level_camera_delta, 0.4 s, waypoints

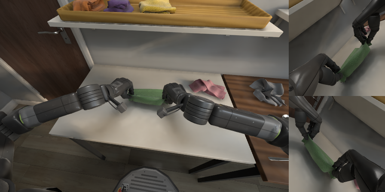R 96 441 337, -9 94 33, -24 -34 91, 2, tips 16 35 125, 23 52 126, 4 52 126, -12 49 122, -28 49 109. L -75 440 363, 18 94 29, -49 34 -80, 0, tips 21 -36 125, 22 -52 126, 6 -50 127, -13 -47 122, -28 -49 109. Base. Head 8 46. Camera 536, -1 78 62, 100 1 0

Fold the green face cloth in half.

R498513495497499499498t503532486i496480491m500489494r500499499l500500500 L499514493497502502500t498470486i497519492m499512493r500500500l500499500 B500500500 E501500
